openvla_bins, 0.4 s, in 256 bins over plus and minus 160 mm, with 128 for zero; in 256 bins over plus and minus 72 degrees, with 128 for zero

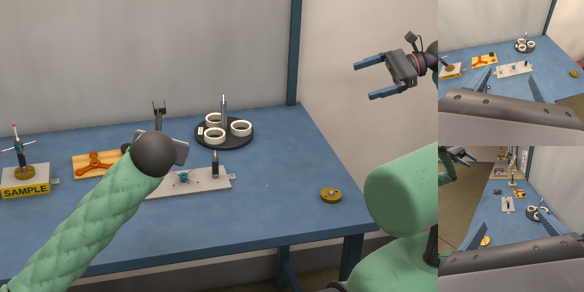R 390 -175 1599, -95 30 7, -18 -72 67, 110. L -117 -8 1309, 1 -11 99, 97 26 2, 80. Camera 1863, -1 -84 -54

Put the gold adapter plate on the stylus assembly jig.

130 127 127 128 128 128 255 155 124 160 119 127 122 185
